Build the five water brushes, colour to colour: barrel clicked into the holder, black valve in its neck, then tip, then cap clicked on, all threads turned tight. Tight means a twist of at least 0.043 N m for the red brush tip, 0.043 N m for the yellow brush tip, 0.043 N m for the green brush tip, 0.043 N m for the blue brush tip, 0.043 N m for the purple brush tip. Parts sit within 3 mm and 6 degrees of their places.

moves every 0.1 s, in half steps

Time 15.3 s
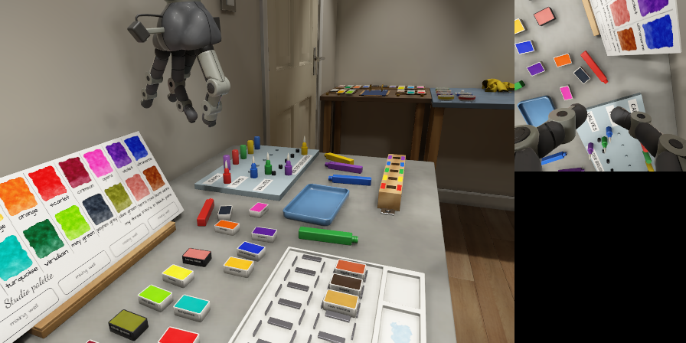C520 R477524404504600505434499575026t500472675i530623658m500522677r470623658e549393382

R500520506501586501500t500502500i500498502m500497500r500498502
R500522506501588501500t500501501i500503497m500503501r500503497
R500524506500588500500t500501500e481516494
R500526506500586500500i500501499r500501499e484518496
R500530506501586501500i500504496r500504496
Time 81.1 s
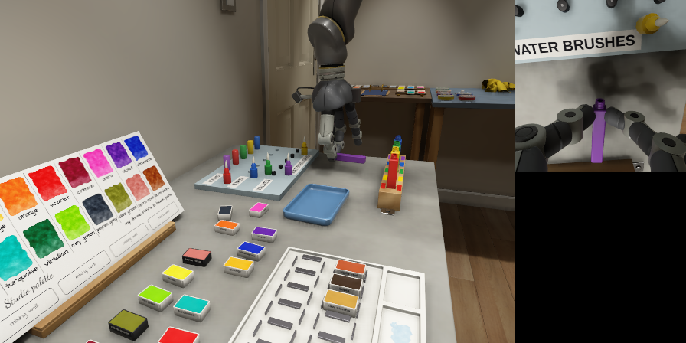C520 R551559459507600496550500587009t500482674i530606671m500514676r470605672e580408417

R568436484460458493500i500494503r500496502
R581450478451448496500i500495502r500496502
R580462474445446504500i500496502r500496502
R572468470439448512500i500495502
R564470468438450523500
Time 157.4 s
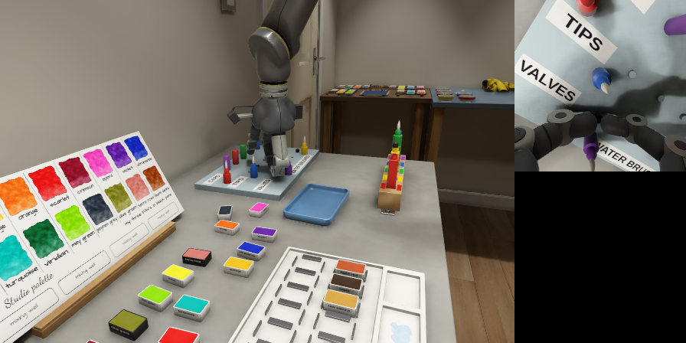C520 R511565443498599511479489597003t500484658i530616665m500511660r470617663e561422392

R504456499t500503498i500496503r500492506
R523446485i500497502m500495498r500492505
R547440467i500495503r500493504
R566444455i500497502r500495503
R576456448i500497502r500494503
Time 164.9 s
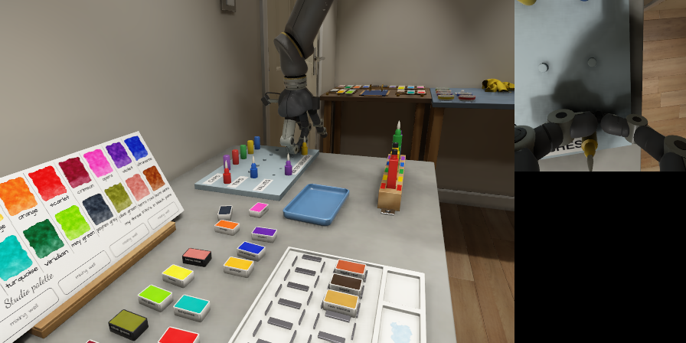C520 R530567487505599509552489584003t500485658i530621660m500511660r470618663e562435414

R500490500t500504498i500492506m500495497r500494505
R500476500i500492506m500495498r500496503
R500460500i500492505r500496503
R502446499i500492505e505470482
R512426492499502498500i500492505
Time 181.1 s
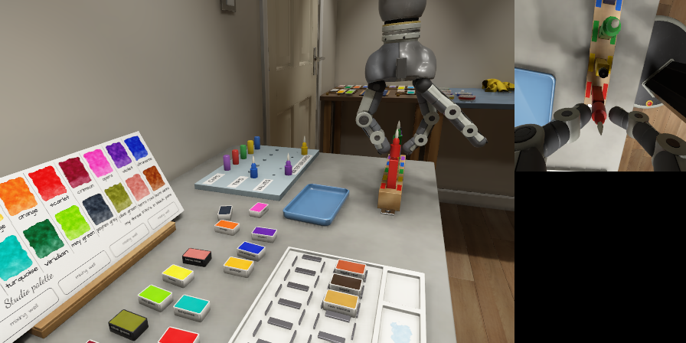C520 R566541405506600498595494470018t500478676i530624658m500519678r470624657e611386415

Rt500501500m500496500
Rt500499500m500496500
Rt500501499m500498499
Rt500505499i500497503m500495498r500497503
R500500500500502500500t500508497i500493506m500491496r500493506
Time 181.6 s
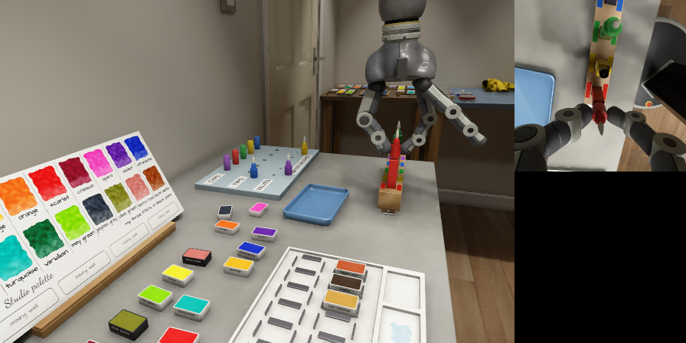C520 R566541405505600498595494469014t500479676i530624658m500517678r470623658e611386415

R500500500500512500500t500509497m500490496r500493506
R500500500500528500500i500492506m500490496r500492506
R500500500500560500500i500492506r500492506
R502500499500592500500i500492506r500492506
R502500499500604500500i500492505r500492505
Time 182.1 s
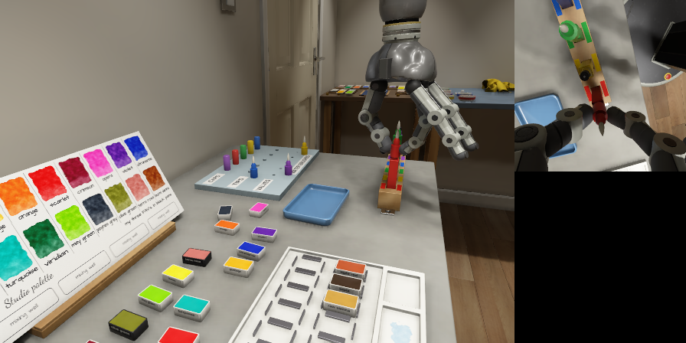C520 R566541405504600496564494424013t500481675i530612667m500516677r470611668e610385412

R500500500500606500500i500492505r500492505
R500500500500606500500i500492505r500492505
R500500500500606500500i500492505r500492505
R500500500500606500500i500493504r500493504
R500500500500608500500e489490462
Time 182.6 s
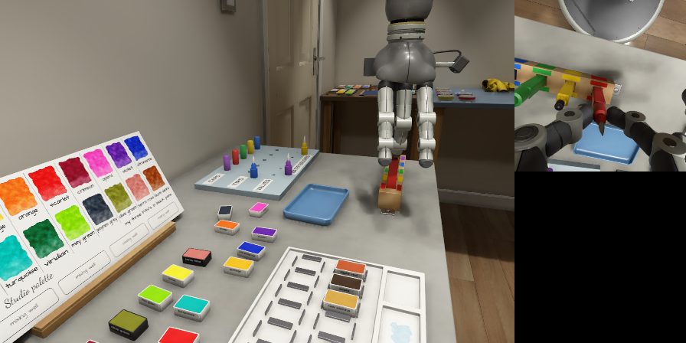C520 R566541405498600495467494406013t500481675i530600674m500516677r470600674e609383405

R502500499500606500500
R500500500500606500500
R500500500500606500500i500498501r500498500
R500500500500600500500t500505498m500492497r500499500
R500500500500562500500t500502499i500499500m500497499
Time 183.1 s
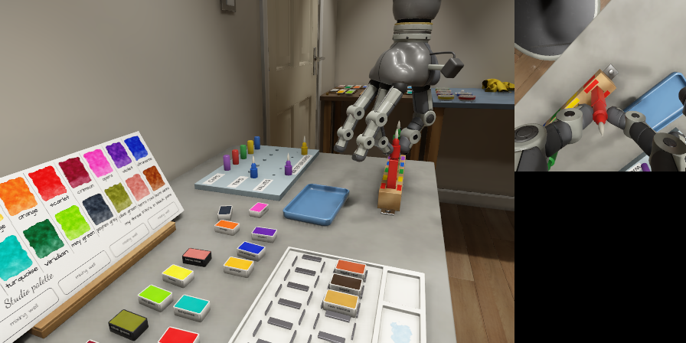C520 R566542405495600498404494473013t500480675i530598675m500516677r470597675e606381395

R500500500500514500500t500499500i500501499m500501500r500502500
R502500499500454500500t500498500m500502500
R502500499500406500500t500497500m500503500
R500500500500388500500i500501500
R500500500500386500500
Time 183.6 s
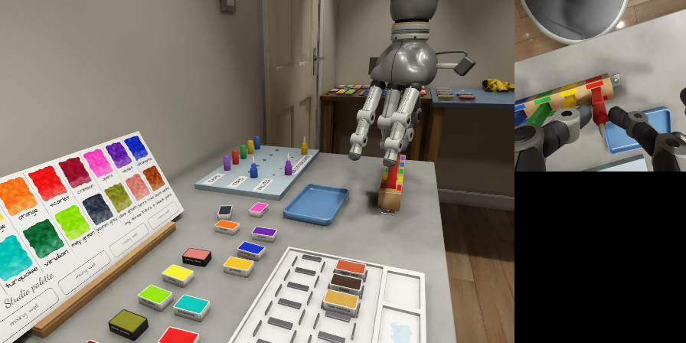C520 R566542405497600495440494420019t500477676i530600674m500520678r470599675e608382400

R498498501500388500500t500499500i500511494m500502500r500511493
R501498502500388500500t500499500i500516490r500513492e506508527
R502500501500388500500i500516490r500514491
R500500500500388500500t500499500i500514490m500501500r500513490
R498500501500388500500i500510492r500511491
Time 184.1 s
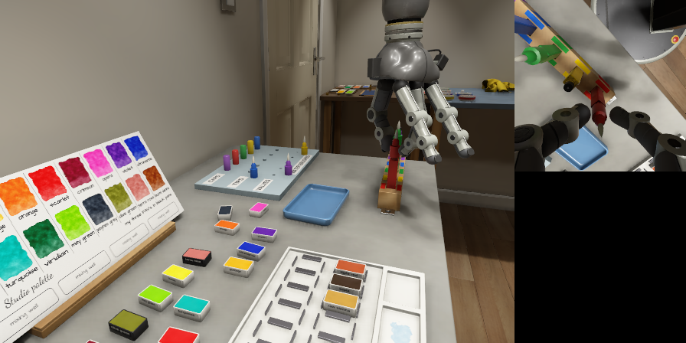C520 R566541405502600495543494410022t500476676i530619662m500522678r470616664e610384409

R500500500500390500500i500507494r500510492
R500500500500390500500i500504496
R500500500500398500500t500504500i500503497m500497500r500504497
R500500500500438500500m500496500
Rt500504500
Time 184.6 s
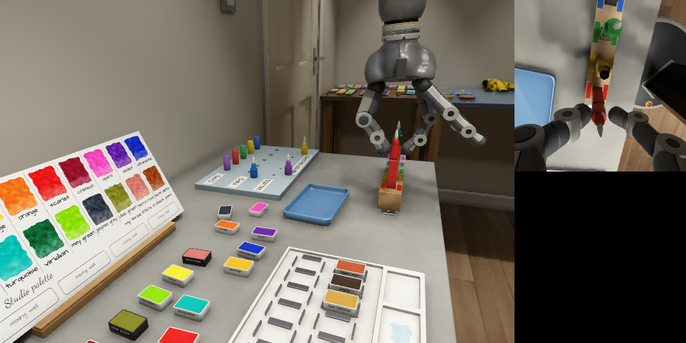C520 R566541405505600498595494470018t500478676i530621660m500519678r470624657e611386416

R501500498500502500500t500499500m500496500
R502500499500506500500t500499500m500496500
R500500500500514500500m500496500
R500500500500526500500t500501500m500499500
R500500500500558500500t500504499i500502498m500496498r500499500
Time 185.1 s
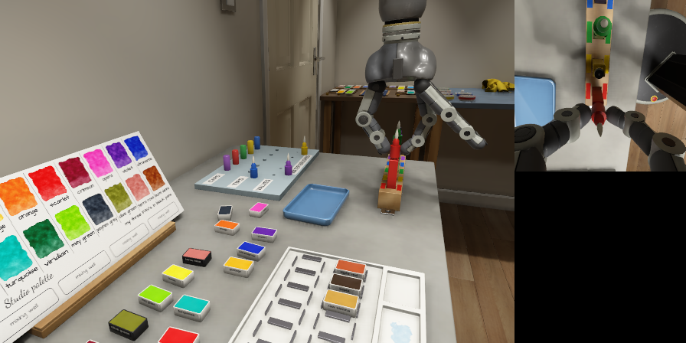C520 R566541405505600498589494454016t500477676i530621660m500516678r470624658e611386415

R500502500500592500500t500507498i500499501m500492497r500496503e495492476
R500502500500606500500t500508497i500494505m500489495r500492507
R500500500500606500500i500492506m500490496r500492506
R500500500500606500500t500507498i500491507m500489496r500494504
R500500500500606500500i500493505r500495504
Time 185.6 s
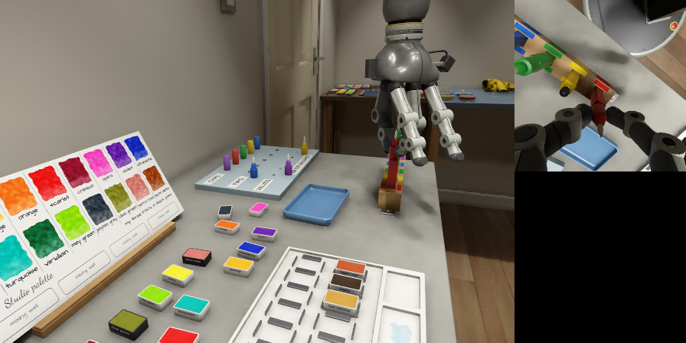C520 R566542405501600494508494401013t500479675i530613667m500516677r470611668e609384408

R500500500500606500500i500493505r500493505
R500500500500608500500i500496502r500492505
R500500500500606500500i500497502r500496502
R500500500500606500500
R500500500500606500500i500496502r500498501
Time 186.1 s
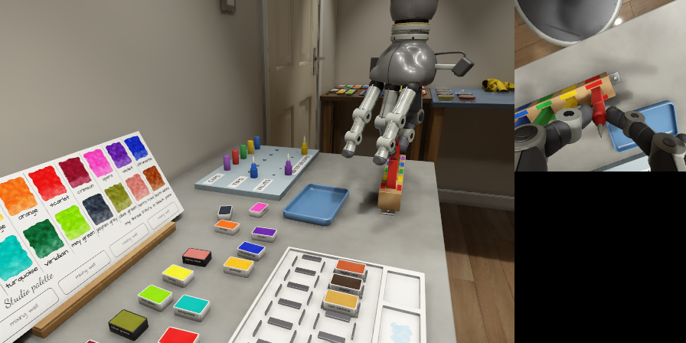C520 R566542405495600497419494442013t500480676i530607671m500516677r470605671e608382400

R500500500500600500500t500505498i500497502m500492497r500497502e485496457
R502500499500562500500t500502499i500500499m500497499r500498501
R502500499500514500500t500499500i500503498m500501500r500501499
R502500501500454500500t500498500m500502500r500502499
R500500500500406500500t500496500m500503500
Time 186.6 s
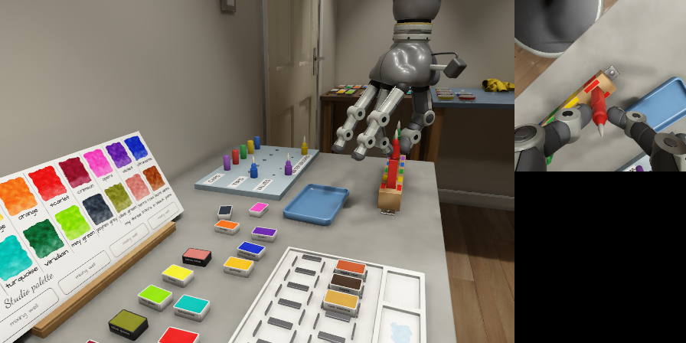C520 R566542405495600497412494453017t500478676i530607670m500518678r470605672e606382396

R500500500500388500500t500497500
R500498500500386500500
R500498500500388500500i500508495m500502500r500508494
R501500502500388500500i500512491m500502500r500512492
R500500500500388500500i500512491m500502500r500516488
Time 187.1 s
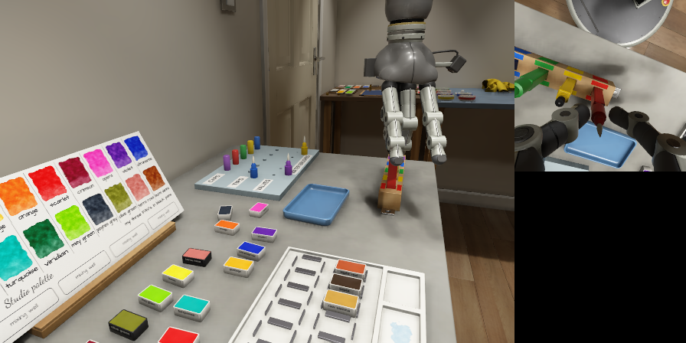C520 R566542405500600494501494400022t500476676i530616665m500521678r470614666e609383406

R500500500500388500500i500508493r500512490
R500500500500388500500i500509492e502508522
R500500500500390500500i500505496m500501500r500503497
R500500500500390500500i500505496r500503497
R500500500500398500500t500504500i500505496m500497500r500507494
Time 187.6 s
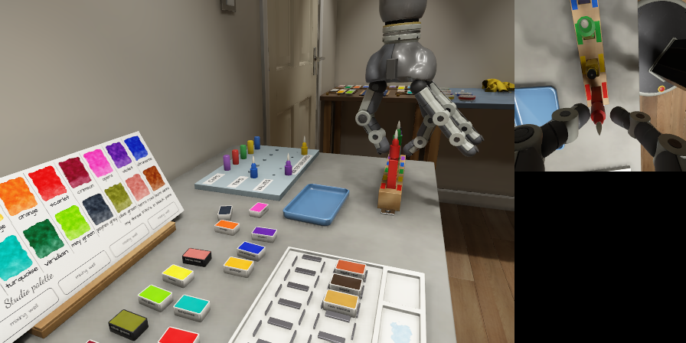C520 R566542405505600497588494453023t500476676i530622659m500522678r470617664e610386414

R500500500500438500500m500496500
Rt500505500m500496500
Rt500499500m500496500
Rm500496500
Rm500496500
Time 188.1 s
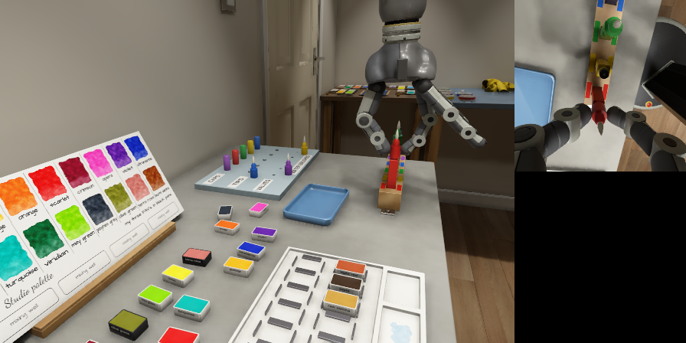C520 R566542405505600498595494470016t500477676i530625657m500517678r470623658e610387416

Rt500503499i500499501m500498499
R500500500500502500500t500507498i500496503m500494497r500499501
R500500500500512500500t500510497i500493506m500490495r500494505
R500500500500528500500i500493506m500490496r500491508
R500500500500560500500i500492506r500491507
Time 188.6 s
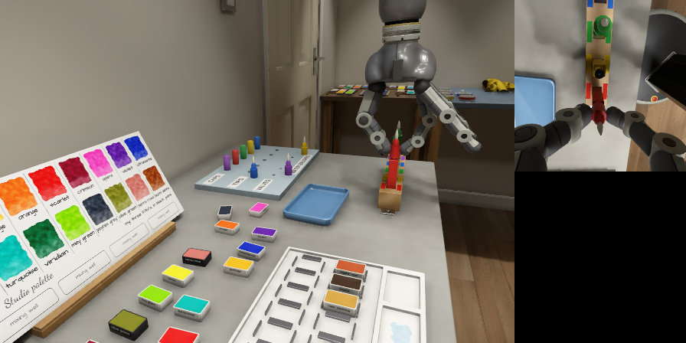C520 R566542405505600498589494454013t500479675i530618663m500516677r470617664e610386415

R500500500500592500500t500507498i500492506r500492506
R501500502500606500500i500492506r500494504
R502502499500606500500i500492505r500497502
R502502499500606500500i500492505e493490469
R500500500500606500500
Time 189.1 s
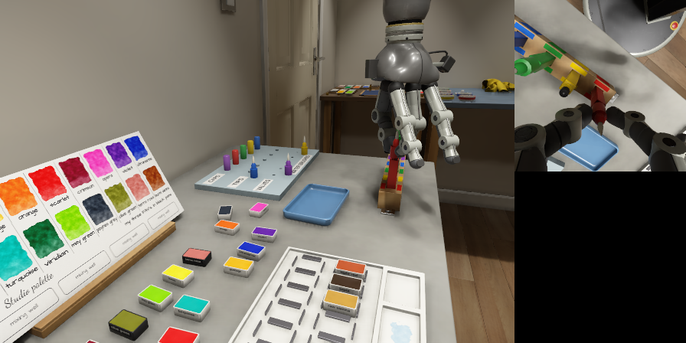C520 R566542405500600495508495400013t500480675i530606671m500516677r470606672e609384409

R500500500500606500500i500493504
R500500500500606500500
R500500500500606500500
R500502500500606500500i500496502
R500502500500606500500
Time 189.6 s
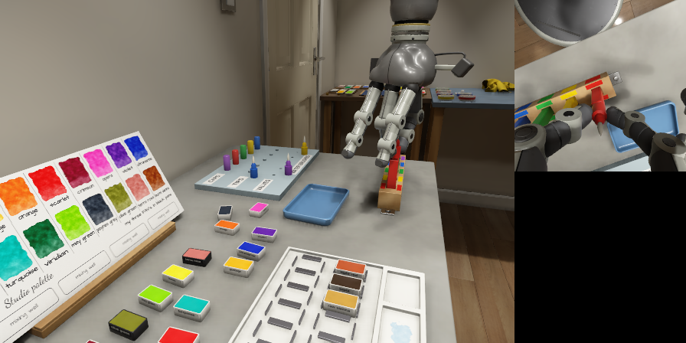C520 R566542405496600497419495442013t500480676i530599675m500516677r470606672e607382400

R500500500500600500500t500505498i500498501m500493497r500502499
R500500500500562500500t500502499i500501500m500497499r500501500
R500500500500514500500t500499500i500502499m500501500
R502500499500454500500t500498500m500502500
R502500499500406500500t500497500m500503500e507502529
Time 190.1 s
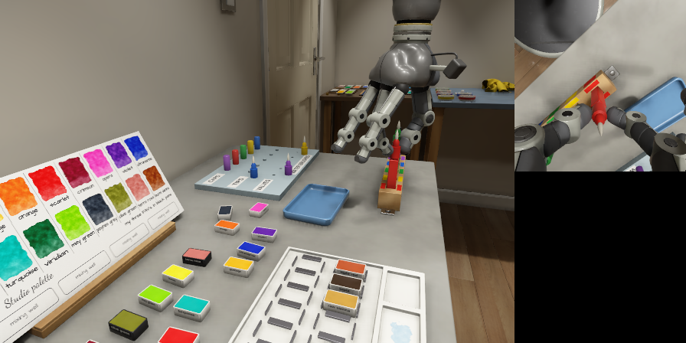C520 R566542405495600497412495453017t500478676i530600674m500518677r470605672e606382396

R500500500500388500500
R500500500500386500500t500499500
R499498502500388500500i500508495m500502500r500507495
R501498502500388500500i500515490
R502500499500388500500t500499500i500516489m500502500r500513490
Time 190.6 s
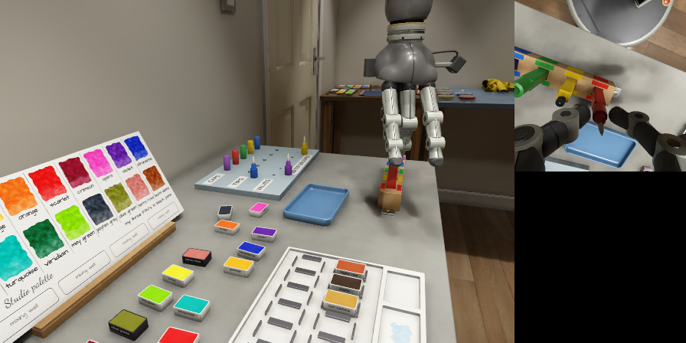C520 R566542405500600495501495400021t500476676i530609668m500521677r470608671e609383406

R500500500500388500500i500515489r500511492
R498500501500390500500i500511492e503510524
R500500500500390500500i500508494r500513489
R499500498500388500500r500509492
R500500500500396500500t500504500i500502498m500497500r500507494
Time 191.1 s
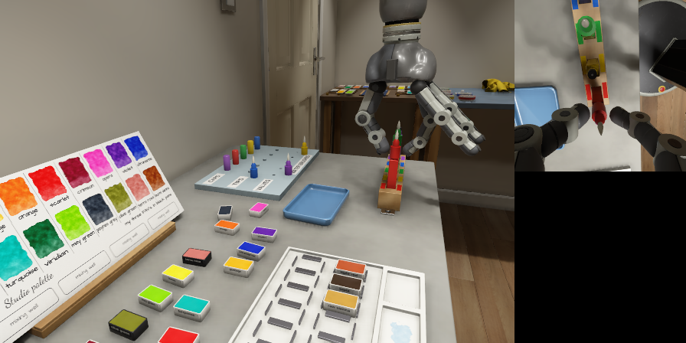C520 R566542405505600498589495454023t500475676i530624658m500521677r470620661e610386414

R500500500500440500500
Rt500505500m500496500
Rt500505500m500496500
R502500499500506500500t500499500
R502500501500514500500t500501500m500499500
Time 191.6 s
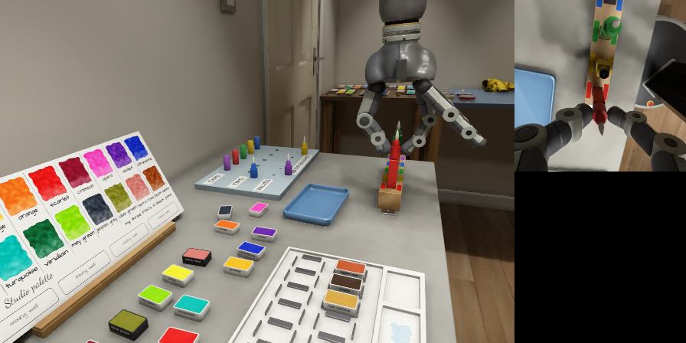C520 R566542405505600498594495467016t500479676i530625657m500518678r470625657e611387416

R502500499500526500500t500504498i500498502m500496498r500499501
R500502500500558500500t500508497i500493506m500492497r500495504
R500502500500590500500t500509497m500490496r500491508
R500500500500606500500i500492506e492490473
R500502500500608500500i500492506r500492506
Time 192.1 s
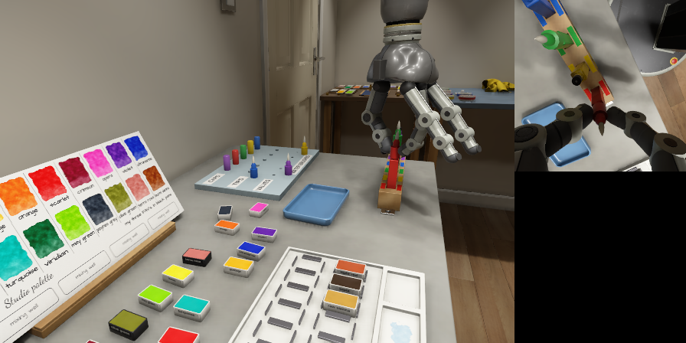C520 R566542405503600495547495412013t500480675i530617663m500517677r470617664e609385412

R500502500500606500500i500492506r500492506
R500500500500606500500i500492505r500492506
R502500499500606500500i500492505r500492505
R500500500500606500500i500492505r500496503
R500500500500606500500i500492505
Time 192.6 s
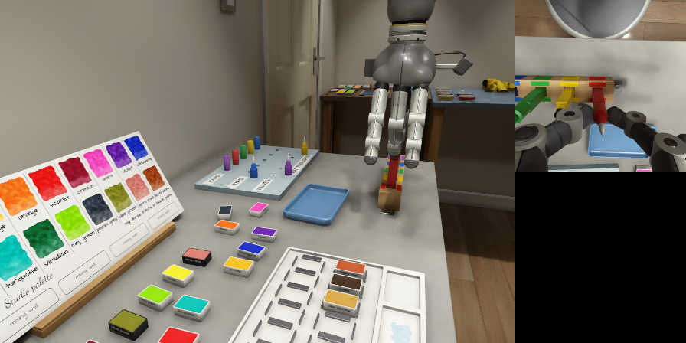C520 R566542405497600496449495414013t500481675i530605671m500517677r470607671e608383404

R500502500500606500500i500492505r500498501
R500500500500606500500i500493503r500500499
R500500500500600500500t500505498i500497501m500493497r500501499
R500500500500562500500t500502499i500502499m500497499r500505497
R500500500500514500500t500499500i500505498m500501500
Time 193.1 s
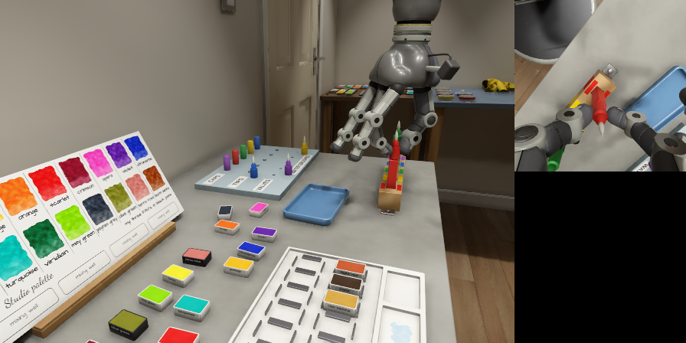C520 R566542405495600499403495476014t500480675i530600674m500517677r470604673e606382395

R500500500500454500500t500498500m500502500e503502510
R500500500500406500500t500497500m500503500
R500500500500388500500m500502500
R501500502500386500500m500501500
R500498500500388500500t500499500i500510494m500501500r500508494
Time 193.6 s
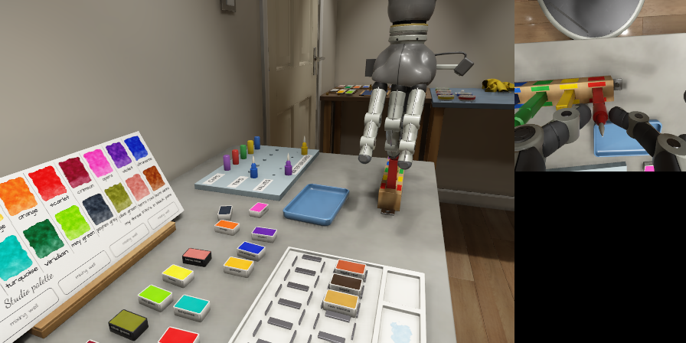C520 R566542405498600495459495409020t500477676i530603673m500520677r470608671e608383403

R500498500500388500500t500499500i500514491m500501500r500511492
R500500500500388500500t500499500i500514490m500502501r500509493
R500500500498390501500i500511492
R500500500500390500500i500509492r500506495e504510526
R501500502500390500500i500507494r500508493
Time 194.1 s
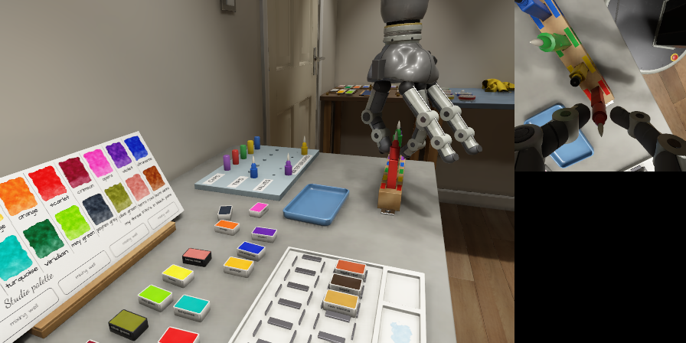C520 R566542405503600496561495421023t500476676i530621660m500522678r470619662e610385412

R500500500500388500500r500507494
R500500500500396500500t500504500i500503498m500496500
R500500500500438500500m500495500
Rt500504500m500495500
Rt500499500m500495500
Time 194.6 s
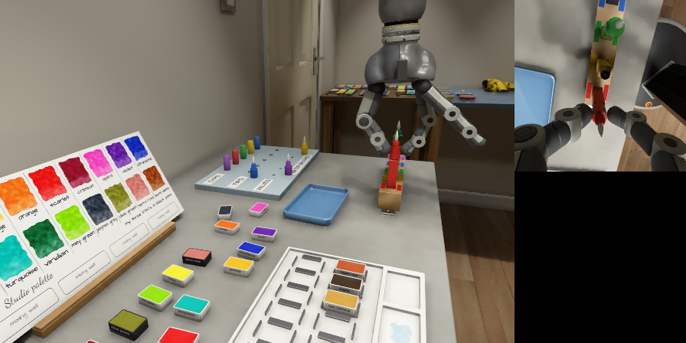C520 R566542405505600498595495470016t500479676i530625657m500518678r470624657e611387417

Rt500499500m500495500
R502500499500502500500t500502499i500499501m500497498
Rt500506498i500497503m500494497r500496503
R500500500500502500500t500510497i500493506m500489495r500493506
R500500500500512500500t500514495i500491507m500482492r500493506e495496491
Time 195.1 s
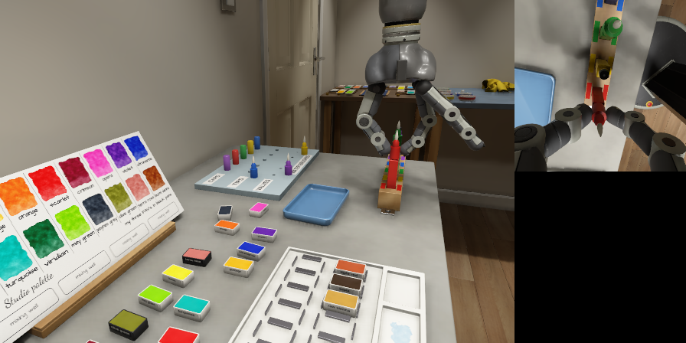C520 R566542405505600498595495468013t500480675i530621661m500516678r470620661e611387417

R500500500500528500500t500514494i500492507m500480491r500492506
R500500500500560500500t500514495i500492506m500480491r500492506
R500500500500592500500i500492505r500492506
R500500500500606500500i500492505r500492505
R500500500500606500500i500492505r500492505
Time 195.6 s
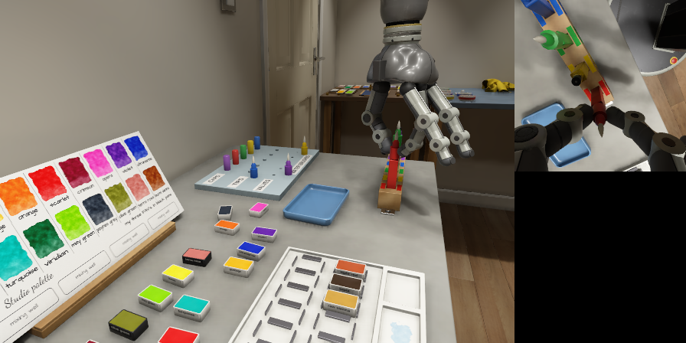C520 R566542405503600495547495412012t500481675i530608669m500516677r470608670e609385412

R500502500500606500500i500492505r500493504
R500502500500606500500i500492505r500493504
R500500500500606500500
R500500500500606500500r500495503
R500500500500608500500
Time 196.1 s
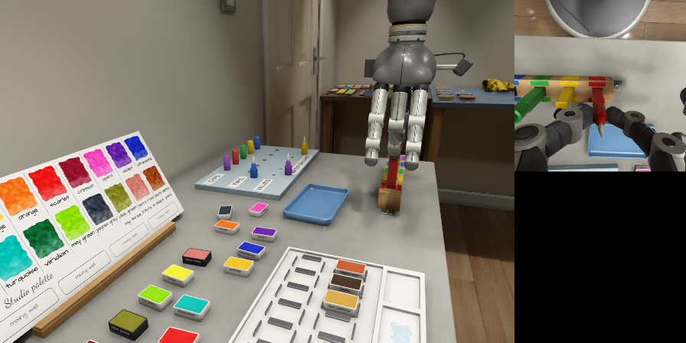C520 R566542405497600495449495414011t500481675i530599675m500516677r470600675e608383404

R502502499500608500500
R502502499500606500500e487496456
R500500500500598500500t500510497m500484494
R500500500500562500500t500503499m500494498
R500500500500514500500t500499500m500501500
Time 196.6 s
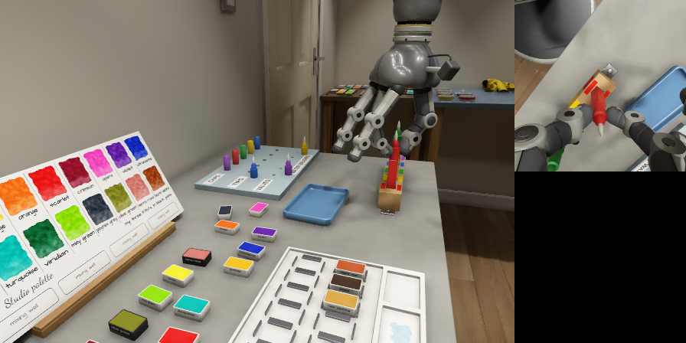C520 R566542405494600499403494476013t500480676i530599675m500516678r470598675e605382395

R500500500500454500500t500498500m500502500
R500500500500406500500t500497500m500503500
R501500502500388500500
R501500502500388500500
R500500500500388500500i500508495m500502500r500509495
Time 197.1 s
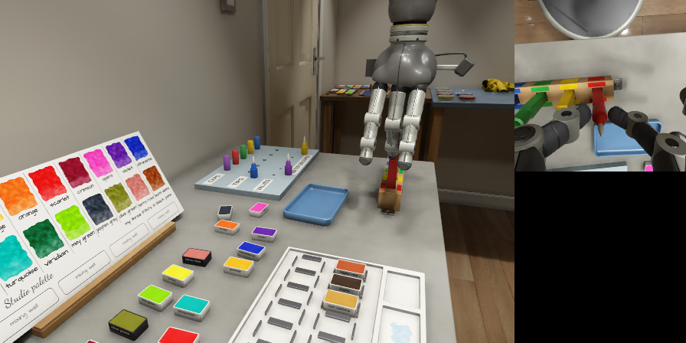C520 R566542405498600495459495409019t500477676i530599675m500519678r470598675e608383403

R500500500500388500500t500499500i500514491m500502500r500515491
R500500500500388500500i500519487m500502500r500515491e504508528
R500498500500388500500t500499500i500515489m500502500r500512491
R499498498500388500500i500512491r500510492
R500500500500388500500i500508494r500509493
